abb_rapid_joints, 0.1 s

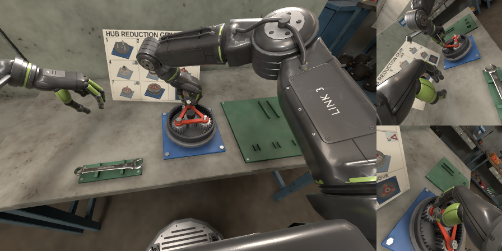R joints 108 2 -116 70 96 -105 145, 531 -81 105, 0 0 -100, 7 -100 0, 10, tips 15 33 125, 24 56 125, 7 59 126, -10 43 56, -22 42 51. L joints 60 54 -34 98 102 -82 -33, 479 223 170, 6 -17 -98, -34 93 -18, 26, tips 15 -27 124, 23 -67 126, 6 -67 125, -10 -40 66, -21 -39 59. Torso joints 355. Base. Head -9 50. Camera 100 -9 489, 63 -10 -77, -16 -99 0
T_ROB_R: MoveAbsJ [108.3,2.3,-116.4,69.6,96.1,-104.6,145.4], vmax, fine, tool0;
T_ROB_R: g_MoveTo 9.6;
T_ROB_R: Set_thumb [15.2,33.1,124.6];
T_ROB_R: Set_index [24.2,56.5,124.7];
T_ROB_R: Set_middle [6.6,58.9,125.8];
T_ROB_R: Set_ring [-9.9,43.4,55.7];
T_ROB_R: Set_little [-22.0,42.2,50.9];
T_ROB_L: MoveAbsJ [59.8,54.0,-34.5,98.0,102.5,-82.3,-32.9], vmax, fine, tool0;
T_ROB_L: g_MoveTo 25.5;
T_ROB_L: Set_thumb [15.0,-26.5,124.3];
T_ROB_L: Set_index [23.3,-67.0,125.6];
T_ROB_L: Set_middle [6.1,-67.1,125.1];
T_ROB_L: Set_ring [-9.9,-40.1,65.7];
T_ROB_L: Set_little [-20.9,-38.6,59.3];
Set_torso [354.5];
Set_base [0.0,0.0,0.0];
Set_head [-9.0,50.1];

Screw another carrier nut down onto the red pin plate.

T_ROB_R: MoveAbsJ [103.2,-2.8,-114.8,51.5,104.3,-114.3,159.8], vmax, fine, tool0;
T_ROB_R: g_MoveTo 0.0;
T_ROB_R: Set_thumb [15.3,46.6,120.5];
T_ROB_R: Set_index [23.0,51.9,123.0];
T_ROB_R: Set_middle [6.6,51.9,122.8];
T_ROB_R: Set_ring [-10.0,43.6,55.5];
T_ROB_R: Set_little [-21.6,42.2,50.9];
T_ROB_L: MoveAbsJ [59.8,54.1,-34.4,98.1,102.5,-82.3,-32.8], vmax, fine, tool0;
T_ROB_L: g_MoveTo 25.7;
T_ROB_L: Set_thumb [15.0,-26.6,124.4];
T_ROB_L: Set_index [23.3,-67.0,125.7];
T_ROB_L: Set_middle [6.1,-67.9,125.4];
T_ROB_L: Set_ring [-10.0,-39.9,65.1];
T_ROB_L: Set_little [-20.6,-38.6,59.4];
Set_base [0.1,0.2,0.0];
